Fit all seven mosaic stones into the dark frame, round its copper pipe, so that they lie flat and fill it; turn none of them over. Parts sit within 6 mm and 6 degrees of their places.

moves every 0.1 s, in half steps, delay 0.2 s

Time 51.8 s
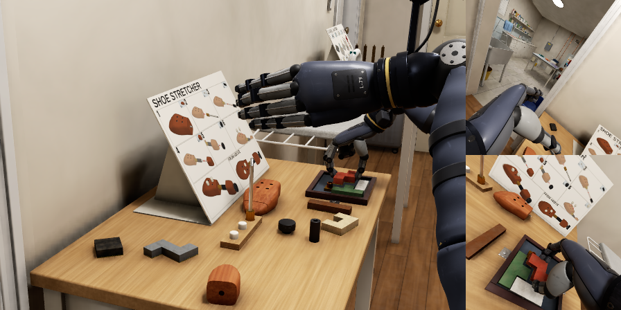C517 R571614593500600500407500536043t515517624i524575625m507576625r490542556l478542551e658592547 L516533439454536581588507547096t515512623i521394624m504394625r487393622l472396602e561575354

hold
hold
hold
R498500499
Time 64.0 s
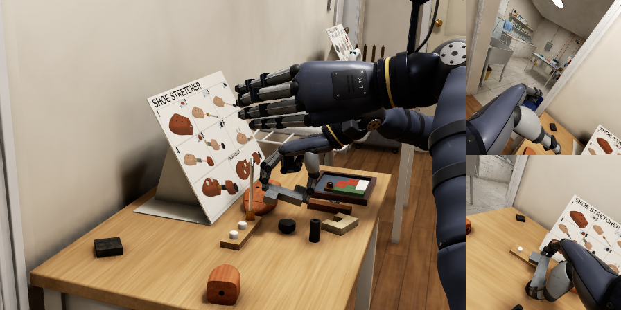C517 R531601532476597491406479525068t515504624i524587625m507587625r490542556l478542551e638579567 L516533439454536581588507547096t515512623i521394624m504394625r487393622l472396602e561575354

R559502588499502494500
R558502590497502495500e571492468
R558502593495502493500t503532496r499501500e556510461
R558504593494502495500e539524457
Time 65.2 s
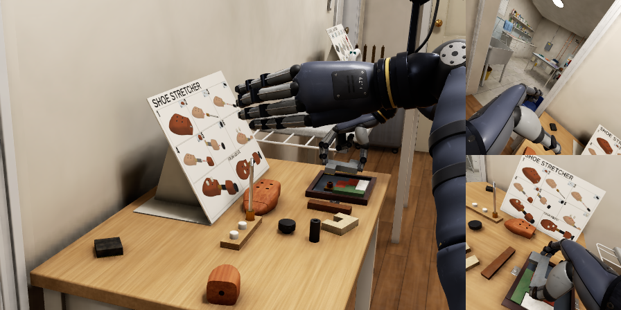C517 R571606591486596475405495532068t516504624i524587625m507587625r489543556l478542551e663580554 L516533439454536581588507547096t515512623i521394624m504394625r487393622l472396602e561575354

R529520547491502498500
R520522529494502498500
R510520513
R502514504
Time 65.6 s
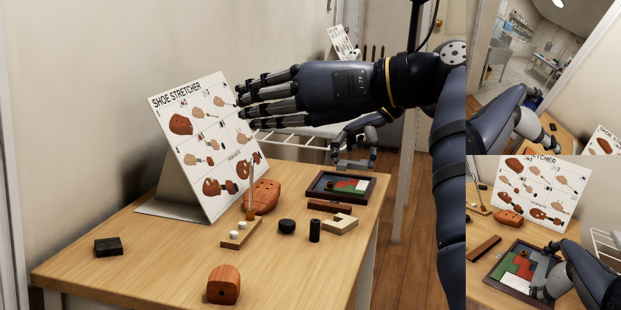C517 R579610604487593466406499534068t516504624i524587625m507587625r489543556l478542551e661579557 L516533439454536581588507547096t515512623i521394624m504394625r487393622l472396602e561575354

R500508500
R500504497
hold
hold
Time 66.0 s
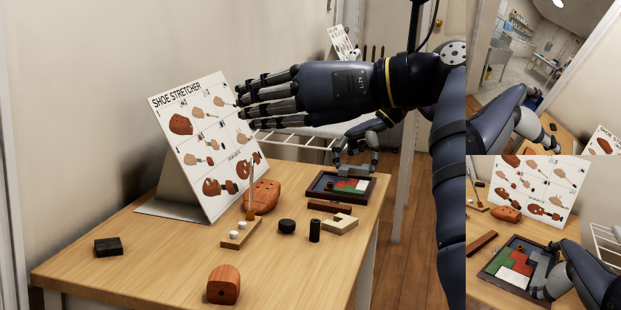C517 R579613605487593465406500535068t516504624i524587625m507587625r489543556l478542551e660580556 L516533439454536581588507547096t515512623i521394624m504394625r487393622l472396602e561575354

Rt501532496
hold
hold
R500502500
R499506502500498500500
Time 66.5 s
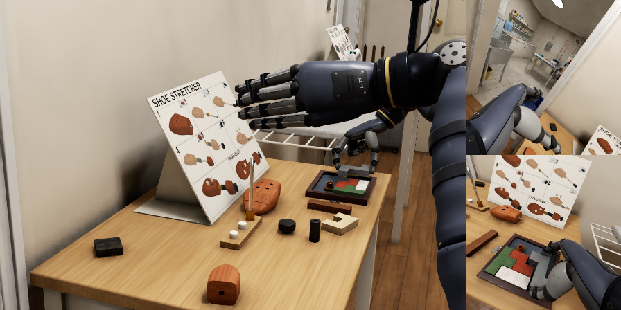C517 R579613605487593465406500535068t515504624i524587625m507587625r489543556l478542551e660580556 L516533439454536581588507547096t515512623i521394624m504394625r487393622l472396602e561575354

R499512502
R500514500
R499510494
R496502489
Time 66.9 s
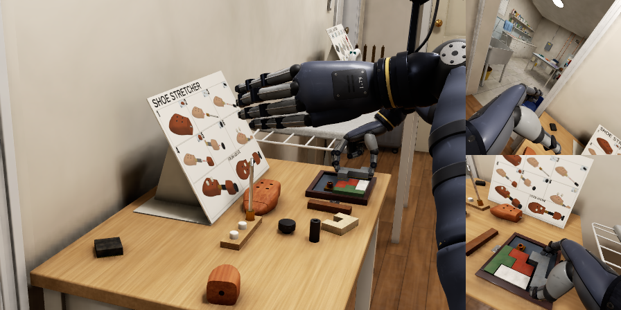C517 R579616605487593465406500534068t515504624i524587625m507587625r489543556l478542551e660580556 L516533439454536581588507547096t515512623i521394624m504394625r487393622l472396602e561575354

R496500492
hold
hold
R502500501
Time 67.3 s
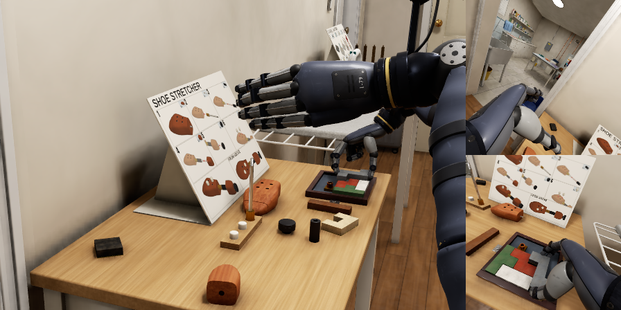C517 R578616604487593465406500534068t515504624i524587625m507587625r489543556l478542551e660581556 L516533439454536581588507547096t515512623i521394624m504394625r487393622l472396602e561575354

R502506501
R503510500
R503508500
R504504498
R505502497
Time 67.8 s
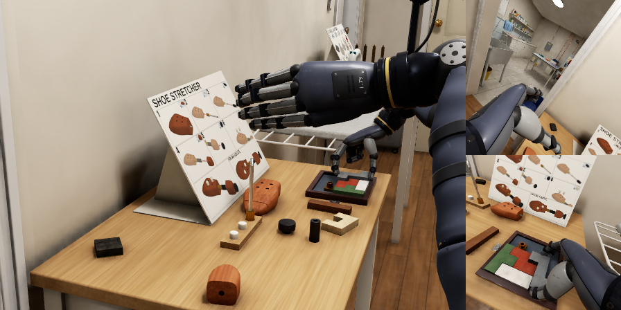C517 R579618604487593465406500534068t515504624i524587625m507587625r489543556l478542551e660582555 L516533439454536581588507547096t515512623i521394624m504394625r487393622l472396602e561575354

Rt503532496m499484497
R504500498
hold
R500500500
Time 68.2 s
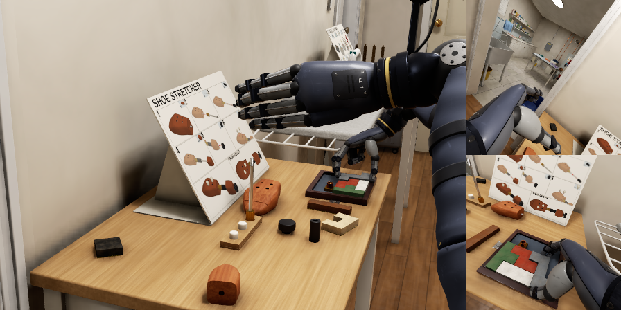C517 R580618603487593465406500534068t515504624i524587625m506587625r489543556l478542551e661582555 L516533439454536581588507547096t515512623i521394624m504394625r487393622l472396602e561575354

hold
Rt501524499i499488500m499488499
Rt500508500i500496500m500496500
R501502498t500499500i500501500m500501500
Rt500498500i500502500m500502500
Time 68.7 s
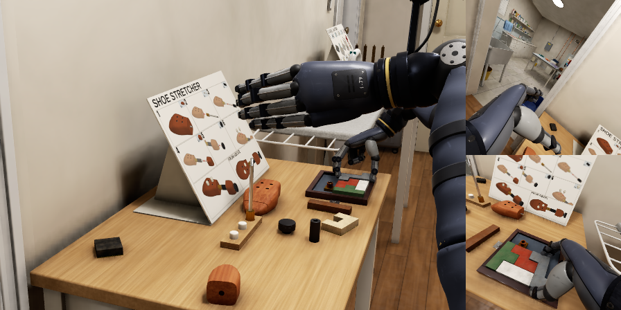C517 R580618603487593465406500534068t515504624i524588625m506588625r489543556l478542551e660582555 L516533439454536581588507547096t515512623i521394624m504394625r487393622l472396602e561575354

Rt500497500i500503500m500503500
Rt500496500i500504500m500504500
R500500500t500492500i500508500m500508500r500499502l500498504
Rt500494500i500506500m500506500r500498506l500499503
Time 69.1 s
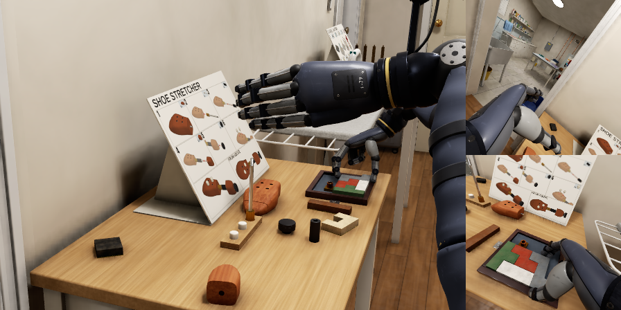C517 R580619603488593465406500534074t516501624i524591625m506591625r489543556l478542551e661582555 L516533438454536581588507547096t515512623i521394624m504394625r487393622l472396602e561575354

Rt500498500r500499504l501498506
Rl501500503
Rr500500502l500500503
R500500500l500500502
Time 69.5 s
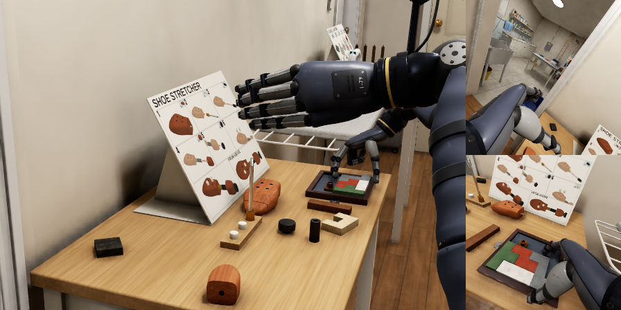C517 R580619603487593465406500534087t516495624i524597625m506597625r490541561l478540556e661582555 L516533439454536581588507547096t515512623i521394624m504394625r487393622l472396602e561575354

Rr500500502
Rr500500502
R500498500r500500502l501500501
R500486500r500500502
R500474497502498501500
R495462481512492502500r500499501l500499501
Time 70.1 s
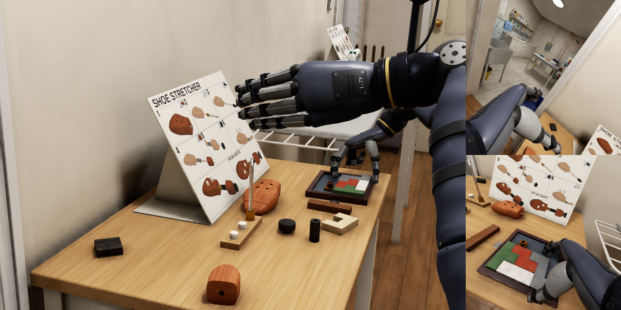C517 R580618603487593465406500534086t516496624i524597625m506597625r490541564l478540558e661582555 L516533439454536581588507547096t515512623i521394624m504394625r487393622l472396602e561575354

R491458461523484504500
R483460439536474507500r500499501
R478468420545464506500e533500470
R474476409543458505500
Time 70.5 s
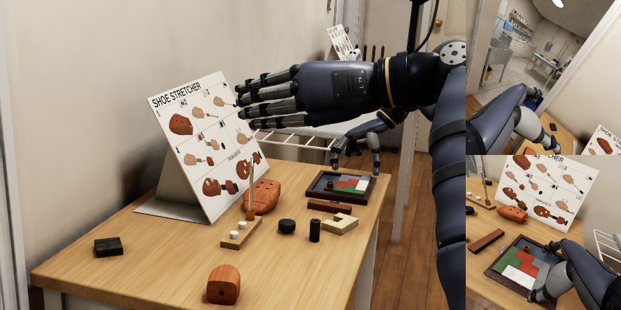C517 R579611600488596473404495528086t516496624i524597625m506597625r490540565l478539559e663581553 L516533439454536581588507547096t515512623i521394624m504394625r487393622l472396602e561575354

R473484405536454504500
R471490403526450503500e492524485
R471494403517448498500e480524496
R470498405508448496500e479504516
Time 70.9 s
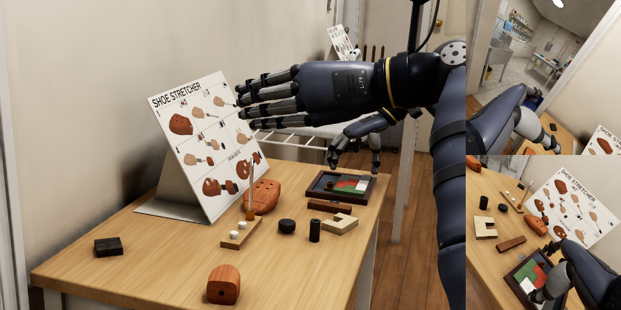C517 R572605579488599503401488489086t516496624i524597625m506597625r490540566l478539560e668583547 L516533438454536581588507547096t515512623i521394624m504394625r487393622l472396602e561575354

R470502405501448496500
R470506405496448492500
R470510408495448488500
R473516420496456486500
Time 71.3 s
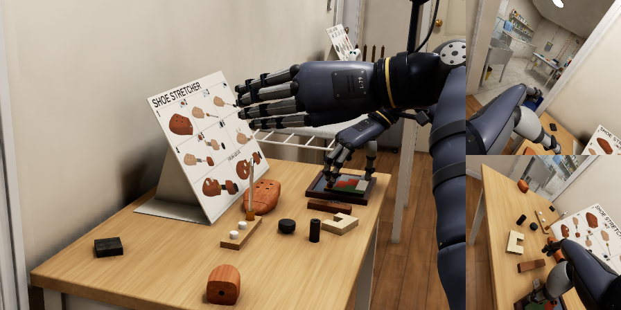C517 R567605560488599505411492456086t516496624i524597625m506597625r490540566l478539560e664583550 L516533439454536581588507547096t515512623i521394624m504394625r487393622l472396602e561575354

R477518434497464487500
R484522453498474490500
R492524472499484494500
R496520486
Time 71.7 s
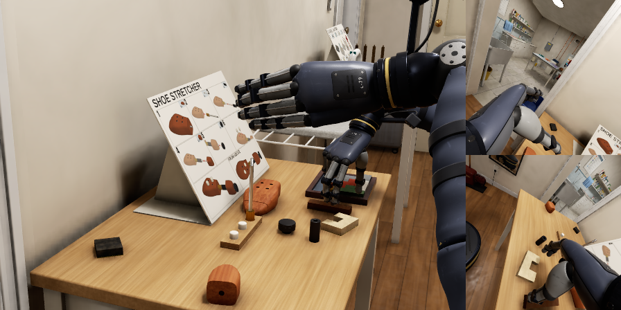C517 R561609541498600500432499426086t516496624i524597625m506597625r490540566l478539560e651579562 L516533439454537581588507547096t515512623i521394624m504394625r487393622l472396602e561575354

R498516496
R500510500
hold
hold
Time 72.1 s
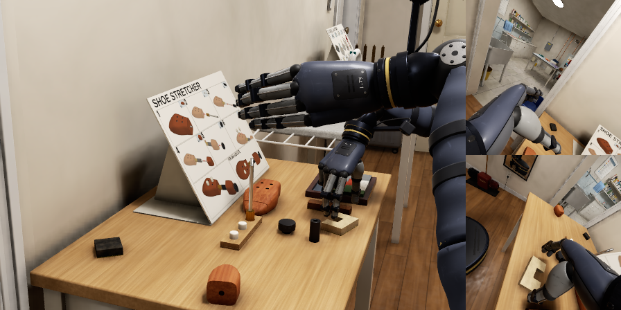C517 R560613538500600500436500423086t516496624i524597625m506597625r490540566l478539560e650579563 L516533439454536581588507547096t515512623i521394624m504394625r487393622l472396602e561575354

hold
R500510500498500499500
R497522500
R497530500
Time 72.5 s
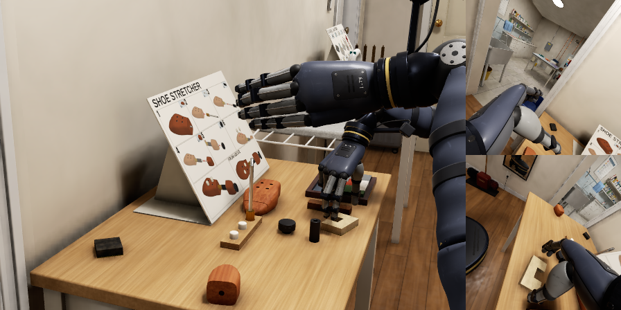C517 R560614538500600500436500424086t516496624i524597625m506597625r490540566l478539560e650579562 L516533439454536581588507547096t515512623i521394624m504394625r487393622l472396602e561575354

R500532500
R500524500
R500512500
hold
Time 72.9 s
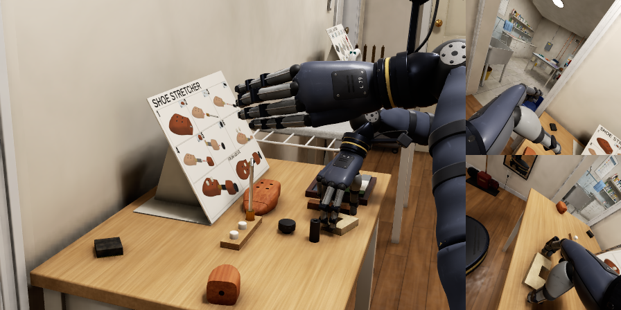C517 R560621538500600499436500424086t516496624i524597625m506597625r490540566l478539560e651581561 L516533439454536581588507547096t515512623i521394624m504394625r487393622l472396602e561575354

hold
R500500500
hold
Rt499504500i500496500m500496500
Rt499505500i500495500m500495500
Rt500505500i500495500
Rt500505500i500495500m500495500
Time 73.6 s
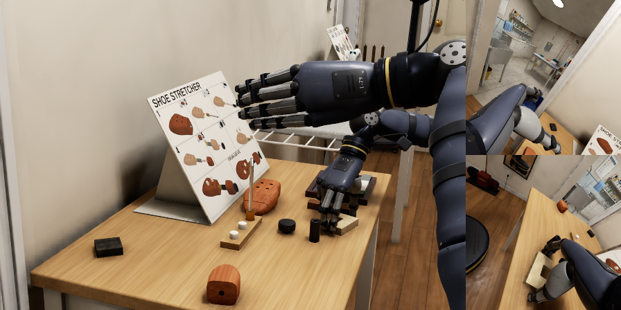C517 R560621538500600500436500424082t515498624i524595625m506595625r490540566l478539560e651581561 L516533439454536581588507547096t515512623i521394624m504394625r487393622l472396602e561575354

Rt500505500i500495500m501495500
Rt500505500i500495500m501495500
Rt500501500i500499500m500499500
Rt500512500i499495500m500495499r500500499l501501499
Rt501525499i499489501m499489499r500500497l501501497
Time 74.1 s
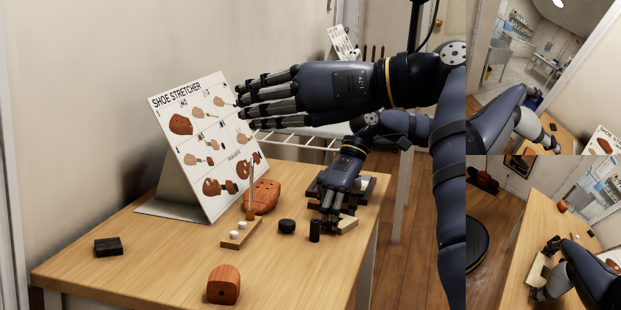C517 R560621538500600500436500424071t515503624i524590625m506590625r490540566l478539560e651581561 L516533439454536581588507547096t515512623i521394624m504394625r487393622l472396602e561575354

Rt502533497i499484500m500485498
Rr500500497l501500497
Rt502532496i499483499m500484498r500500497l501500498
Rl500500498
Rr500500497l500500498
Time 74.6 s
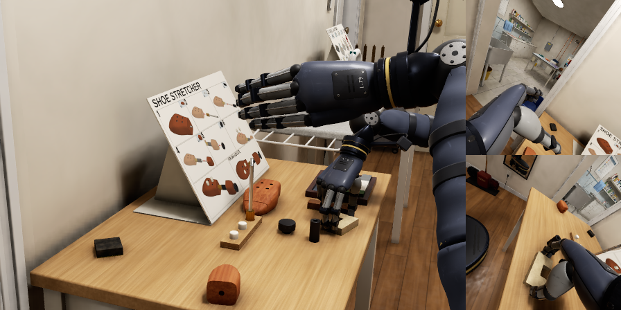C517 R560621538500600500436500424068t515505625i524588626m506589625r490540561l479540555e651581561 L516533439454536581588507547096t515512623i521394624m504394625r487393622l472396602e561575354

Rl500500498
Rr500501497l500501498
R500498500
R500486500
R500472503500504500500r500501498l500501498
R499462520500516500500
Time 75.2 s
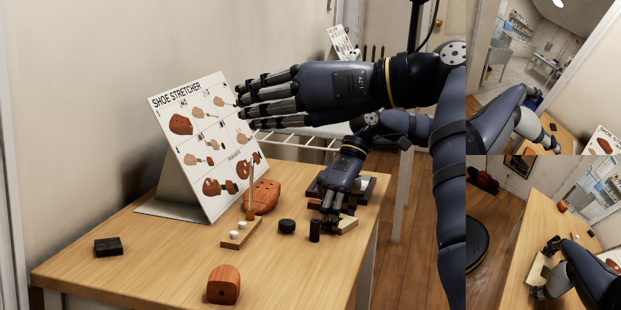C517 R560621538500600500436500424068t515505625i524588626m506589625r490541558l478541553e651580561 L516533439454536581588507547096t515512623i521394624m504394625r487393622l472396602e561575354

R496460539499532502500
R497464554499548502500r500502499
R498472566499558502500
R496478567499564502500
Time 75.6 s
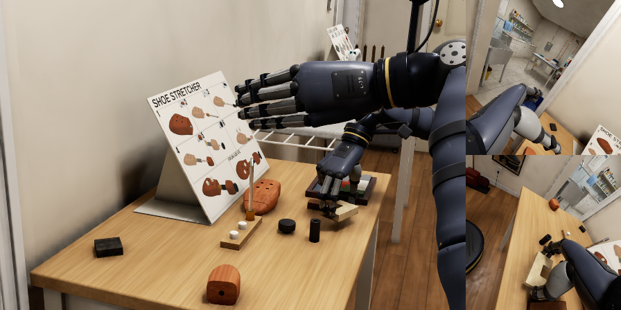C517 R559613544499600499423499436068t515505625i524588626m506589625r490541556l478541551e654581560 L516533439454536581588507547096t515512623i521394624m504394625r487393622l472396602e561575354

R496482561499566502500
R498486553500566500500
R499490548502564501500
R499490546502564501500
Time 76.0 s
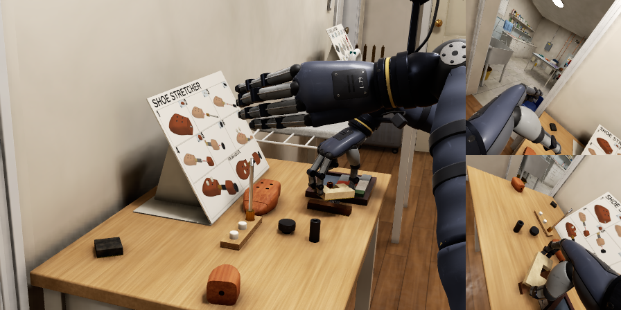C517 R558609557498600498404498473068t515505625i524588626m506589625r490543556l478541551e657583556 L516533439454536581588507547096t515512623i521394624m504394625r487393622l472396602e561575354

R498492543500566500500
R499494538501566498500
R500496534501564498500
R502496533500564500500
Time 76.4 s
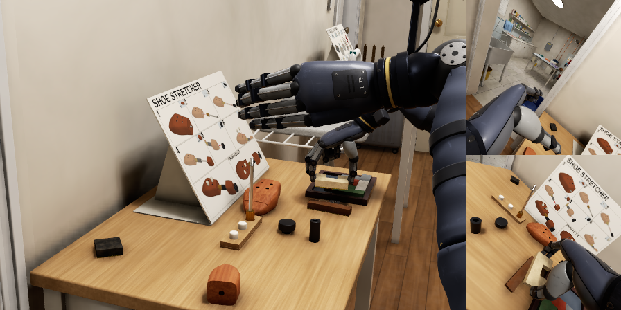C517 R558607567497600499403497523068t515505625i524588626m506589625r490543556l478541551e657587552 L516533439454536581588507547096t515512623i521394624m504394625r487393622l472396602e561575354

R502496533500564500500
R500498531501566498500
R499500530500566497500
R499500530498564499500
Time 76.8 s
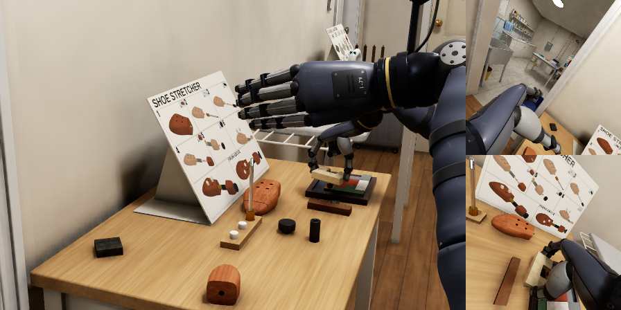C517 R558606576497600501430498571068t515505625i524588626m506589625r490543556l478541551e649593551 L516533439454536581588507547096t515512623i521394624m504394625r487393622l472396602e561575354

R500500531498564499500e446508515
R500504531500564497500e442504517
R499504530500562497500e440504513
R498504524498554499500e447504508
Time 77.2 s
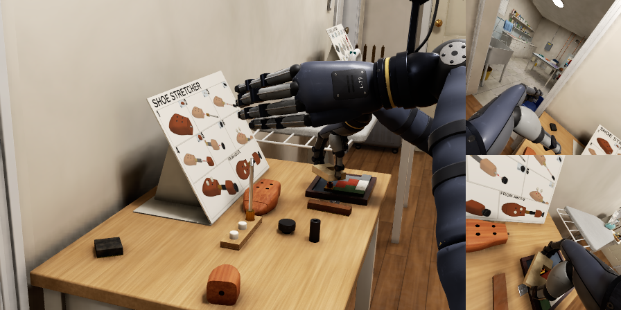C517 R558606582498600500467499594068t515505625i524588626m506589625r490543556l478541551e640595553 L516533439454536581588507547096t515512623i521394624m504394625r487393622l472396602e561575354

R496504520500542500500e472478531
R496506517500536500500t503532496i499484499m499484498e501422574
R500506518498534499500e506396583
R502508517498532499500e494416560
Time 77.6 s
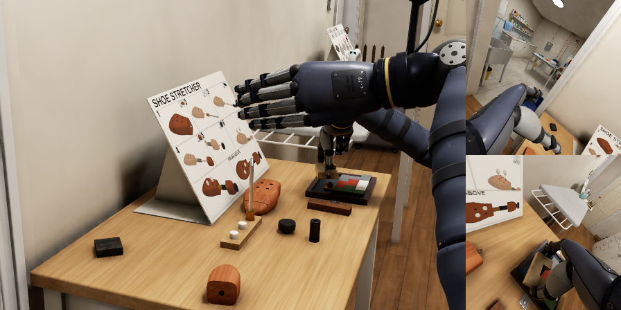C517 R558608588499600501510499599068t515505625i524588626m506589625r490543556l478541551e631588562 L516534438454536581588507547096t515512623i521394624m504394625r487393622l472396602e561575354

R500512513498528499500e488450534
R498514509500520500500e489472519
R499514504e497484510
R500512500e502488507
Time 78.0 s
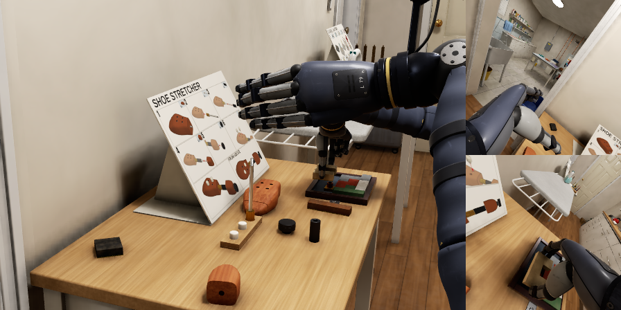C517 R558611592500600500533500594068t516505625i524588625m506588625r490543556l478541551e629575571 L516533439454536581588507547096t515512623i521394624m504394625r487393622l472396602e561575354

R500506500e502486507
Re501488506
hold
hold
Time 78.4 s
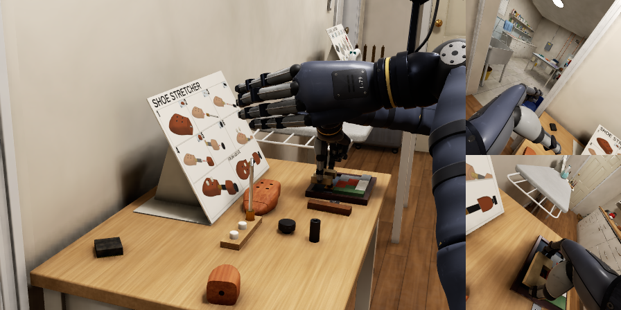C517 R558613592500600501534500594068t516505625i524588625m506588625r490543556l478541551e629573573 L516533439454536581588507547096t515512623i521394624m504394625r487393622l472396602e561575354

R501502498497500500500e503494503
R501508496497498500500e502490504
R500512497t501532495e503488505
R501514498e503488505
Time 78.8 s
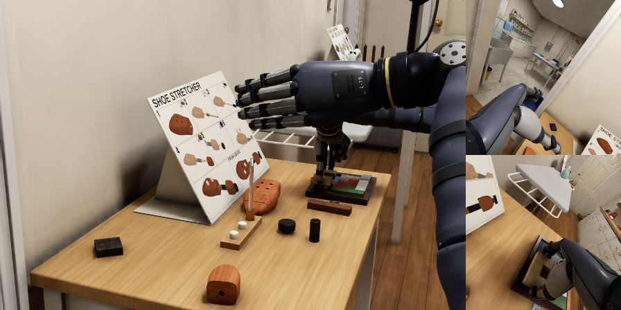C517 R558614592500600499534501594068t516505625i524588625m506588625r490543556l478541551e630571573 L516533439454536581588507547096t515512623i521394624m504394625r487393622l472396602e561575354

R504510498
R504504498
R503502500
R500504500
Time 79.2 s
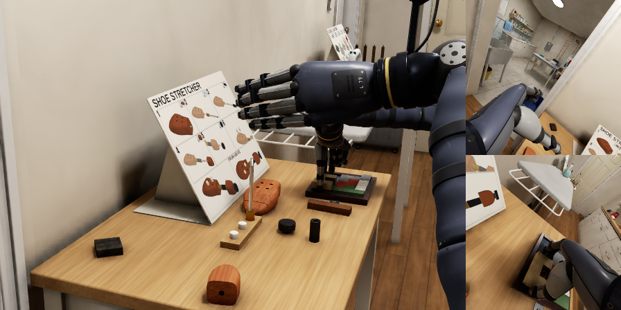C517 R558616591500600499534501594068t516505624i524588625m506588625r490543556l478541551e630570574 L516533439454536581588507547096t515512623i521394624m504394625r487393622l472396602e561575354

R500506500
R501508498
R501506498
R500506500
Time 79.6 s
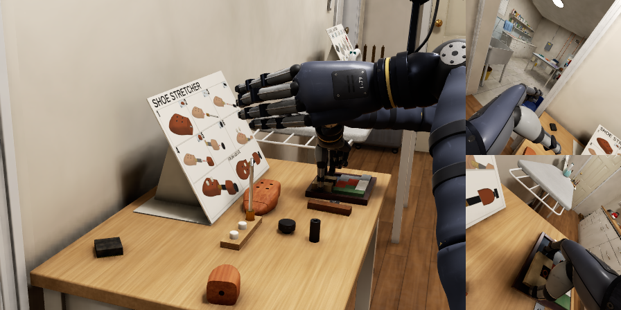C517 R558617592500600499534501594068t516505624i524588625m506588625r490543556l478541551e630571573 L516533439454536581588507547096t515512623i521394624m504394625r487393622l472396602e561575354

Rt500532496m500485498
R501502498
R501500498
hold
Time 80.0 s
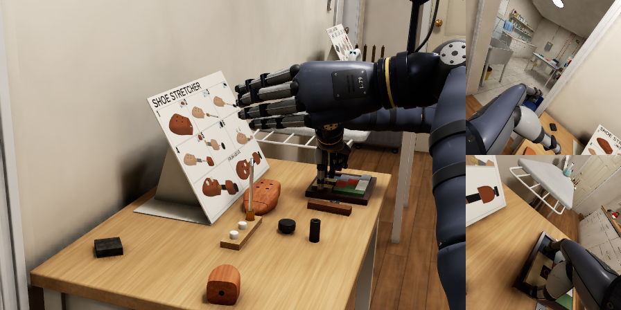C517 R558619592500600499534501594068t515505624i524588625m506588625r490543556l478541551e631571573 L516533439454536581588507547096t515512623i521394624m504394625r487393622l472396602e561575354

hold
Rt501524498i500488500m499488499
Rt500508500i500496500m500496500
Rt500499500i500501500m500501500
Rt500498500i500502500m500502500
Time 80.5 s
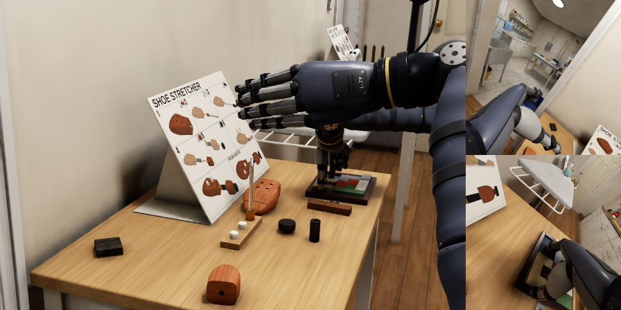C517 R558619591499600499534501594068t515505624i524588625m506589626r490543556l478541551e631571573 L516533439454536581588507547096t515512623i521394624m504394625r487393622l472396602e561575354

Rt500497500i500503500m500503500
Rt500496500i500504500m500504500
Rt500495500i500505500m500505500r500498504l501499504
Rt500497500i500503500m500503500r500499504l500499503
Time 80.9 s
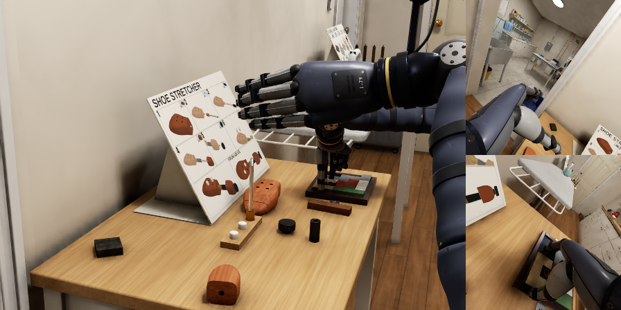C517 R558619591500600499534501594075t515502624i524591625m506592626r490543556l478541551e631571573 L516533439454536581588507547096t515512623i521394624m504394625r487393622l472396602e561575354

Rr500498507l501498506
Rt500501500l500499503
Rr500500504l500500503
Rr500500502l500500502
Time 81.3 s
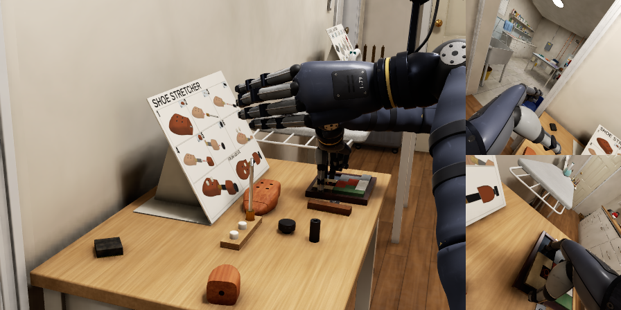C517 R558619591500600499534501594082t515498624i524595625m506595626r490541560l478540555e631571573 L516533439454536581588507547096t515512623i521394624m504394625r487393622l472396602e561575354

R500498500r500500502
R500488500
R498474496r500500502l501500501e495476512
R491466480502498501500e489454522
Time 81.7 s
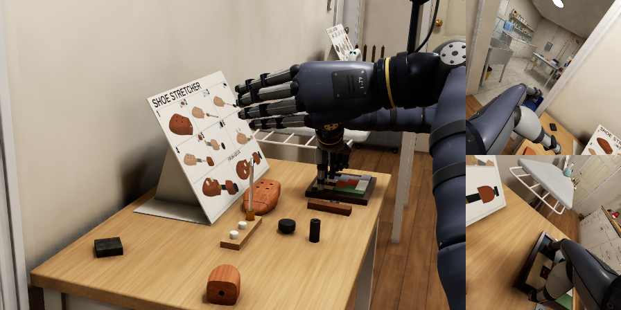C517 R558618591500600499534501594081t515499624i524595625m506595626r490541565l478539558e631571573 L516533439454536581588507547096t515512623i521394624m504394625r487393622l472396602e561575354

R482464459503494503500e478440526
R470468433502490504500e462440523
R461472418502488507500e446446518
R464480424502488507500
